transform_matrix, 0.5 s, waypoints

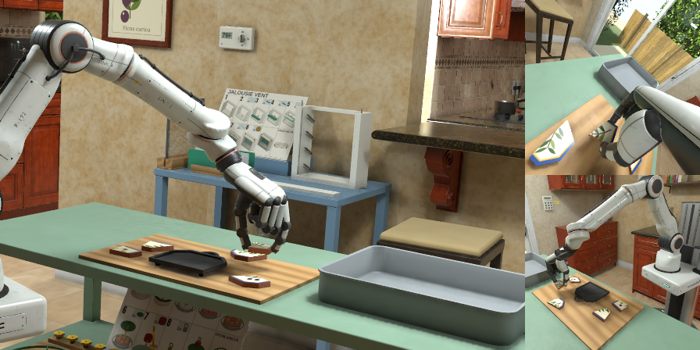R 719 -132 75, 1 0 -100, 52 -85 1, 29, tips 22 32 177, 22 100 177, 9 63 90, -14 60 80, -31 59 73. Base. Camera -643 -1550 569, 68 71 -17, 73 -68 6
matrix: 0.854 0.521 0.007 0.719 0.521 -0.854 -0.005 -0.132 0.004 0.008 -1.000 0.075; gripper: 0.029; thumb: 0.022 0.032 0.177; index: 0.022 0.100 0.177; middle: 0.009 0.063 0.090; ring: -0.014 0.060 0.080; little: -0.031 0.059 0.073
base: 0.000 0.000 0.000

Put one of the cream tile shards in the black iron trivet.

matrix: 0.987 -0.163 -0.013 0.655 -0.163 -0.986 -0.015 -0.078 -0.010 0.017 -1.000 0.077; gripper: 0.014; thumb: 0.022 0.048 0.174; index: 0.023 0.085 0.174; middle: 0.009 0.064 0.089; ring: -0.014 0.061 0.079; little: -0.030 0.059 0.073
